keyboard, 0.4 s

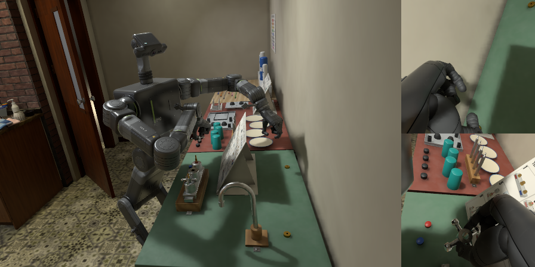R -72 533 1319, -24 95 18, 60 0 80, 9, tips 16 31 124, 16 64 125, 7 45 62, -10 43 56, -22 42 51. L 285 545 1240, 0 100 -1, -60 0 80, 23, tips 17 -21 106, 17 -73 108, 6 -44 74, -10 -41 66, -21 -39 60. Base. Camera 747, -4 36 93, 99 11 0

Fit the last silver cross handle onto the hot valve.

R> x9 B 0 1 -8.1
